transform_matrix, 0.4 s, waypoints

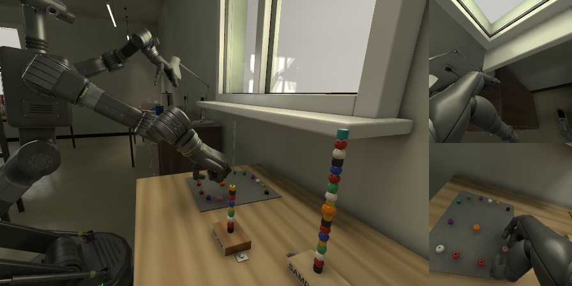R 352 -607 63, 18 25 -95, 81 -59 0, 20, tips 17 22 107, 17 71 108, 6 44 74, -10 40 66, -22 39 59. L 497 -86 363, 0 0 -100, -100 0 0, 96, tips 15 12 123, 21 -106 124, 4 -106 125, -13 -107 122, -28 -104 102. Camera -2 -1010 315, 65 72 -25, 74 -67 2
right matrix: 0.558 0.811 0.179 0.352 0.770 -0.586 0.254 -0.607 0.311 -0.004 -0.950 0.063; gripper: 0.020; thumb: 0.017 0.022 0.107; index: 0.017 0.071 0.108; middle: 0.006 0.044 0.074; ring: -0.010 0.040 0.066; little: -0.022 0.039 0.059
left matrix: 0.000 -1.000 -0.002 0.497 -1.000 0.000 0.002 -0.086 -0.002 0.002 -1.000 0.363; gripper: 0.096; thumb: 0.015 0.012 0.123; index: 0.021 -0.106 0.124; middle: 0.004 -0.106 0.125; ring: -0.013 -0.107 0.122; little: -0.028 -0.104 0.102

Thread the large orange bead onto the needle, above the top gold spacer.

right matrix: 0.557 0.811 0.181 0.427 0.770 -0.585 0.254 -0.564 0.312 -0.002 -0.950 0.032; gripper: 0.021; thumb: 0.017 0.022 0.108; index: 0.017 0.071 0.107; little: -0.021 0.039 0.059
left matrix: 0.000 -1.000 -0.001 0.497 -1.000 0.000 0.001 -0.086 -0.001 0.001 -1.000 0.362
